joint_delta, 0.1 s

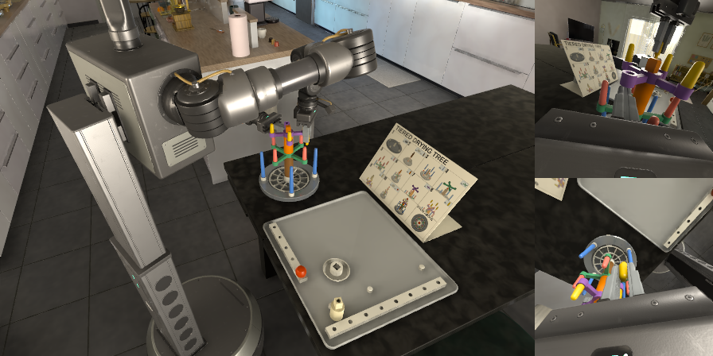R joints 99 25 -112 104 -71 4 53, 507 -187 1106, 0 0 -100, -91 -42 1, 14. L joints 48 11 -56 37 -54 49 8, 590 -9 1027, 5 -100 0, -100 -5 0, 0. Torso joints 936. Base. Camera -272 -827 1753, 52 57 -64, 71 -70 -5

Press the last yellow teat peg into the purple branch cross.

R521405489410516551509487 L500500499499500502500501 B500500500
